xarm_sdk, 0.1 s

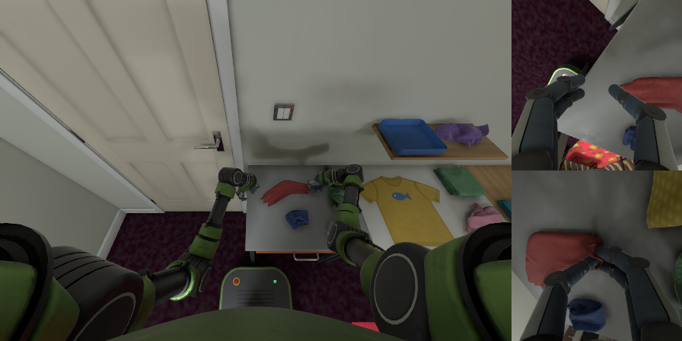R 572 -314 828, 9 33 -94, -22 -91 -34, 0, tips 0 -5 145, 12 7 146, -12 7 146. L 505 37 882, 0 0 -100, 51 -86 0, 34, tips 0 26 145, 12 -25 146, -12 -25 147. Base. Head 0 55. Camera 106 -1 1668, 57 0 -82, 0 -100 0
right.set_servo_cartesian([572.4, -313.8, 828.3, -159.9, -0.3, -13.5])
right.set_gripper_position(0)
right.move_thumb(0.0, -5.5, 144.8)
right.move_index(11.5, 6.8, 146.1)
right.move_middle(-11.5, 7.0, 146.4)
left.set_servo_cartesian([505.5, 36.5, 881.8, -179.9, -0.3, 30.6])
left.set_gripper_position(229)
left.move_thumb(0.0, 26.2, 145.5)
left.move_index(11.5, -25.0, 146.5)
left.move_middle(-11.5, -24.9, 146.8)
base.move(0.0, 0.0, 0.0)
head.move(-0.1, 55.0)

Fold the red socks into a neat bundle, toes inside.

right.set_servo_cartesian([572.4, -312.2, 827.1, -159.9, -0.3, -13.5])
right.move_thumb(0.0, 23.7, 125.3)
right.move_index(11.5, -16.7, 133.0)
right.move_middle(-11.5, -17.7, 132.2)
left.set_servo_cartesian([506.0, 37.0, 881.4, -179.9, -0.3, 30.6])
left.set_gripper_position(228)
left.move_thumb(0.0, 25.7, 145.4)
left.move_index(11.5, -24.6, 146.4)
left.move_middle(-11.5, -24.6, 146.8)
base.move(-0.1, 0.1, 0.0)
